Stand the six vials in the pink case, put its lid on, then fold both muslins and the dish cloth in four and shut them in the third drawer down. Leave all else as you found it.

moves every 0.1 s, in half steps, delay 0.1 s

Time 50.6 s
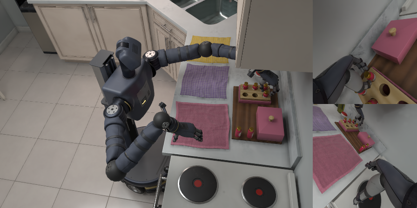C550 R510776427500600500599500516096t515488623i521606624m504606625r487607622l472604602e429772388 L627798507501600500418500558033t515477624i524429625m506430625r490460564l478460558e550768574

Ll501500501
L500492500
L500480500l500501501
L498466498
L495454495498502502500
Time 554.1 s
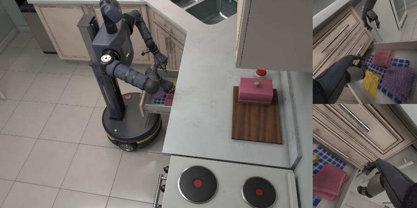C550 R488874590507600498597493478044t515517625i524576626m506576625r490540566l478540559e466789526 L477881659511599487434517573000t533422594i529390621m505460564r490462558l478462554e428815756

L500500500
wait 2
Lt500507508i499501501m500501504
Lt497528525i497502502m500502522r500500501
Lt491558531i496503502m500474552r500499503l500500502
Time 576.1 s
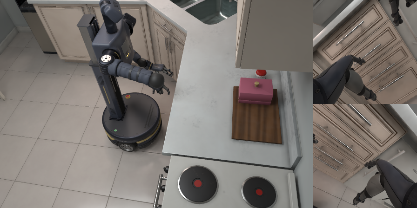C550 R472876592513599497597486478096t515488623i524605624m506607626r490540566l478540559e473790539 L482890646552584483420555525096t515512623i524396625m507394626r490460566l479461559e386842720

hold
hold
hold
hold
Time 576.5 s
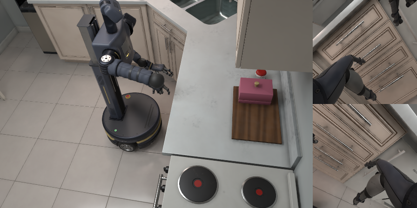C550 R472876592513599497597486478096t515488623i524605624m506607626r490540566l478540559e473790539 L482890646552584483420555525096t515512623i524396625m507394626r490460566l479461559e386842720

hold
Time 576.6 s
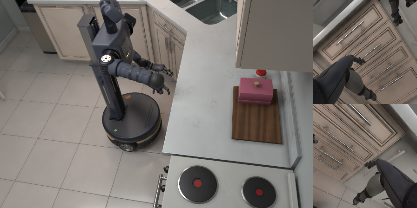C550 R472876592513599497597486478096t515488623i524605624m506607626r490540566l478540559e473790539 L482890646552584483420555525096t515512623i524396625m507394626r490460566l479461559e386842720

hold
hold
hold
hold
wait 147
done
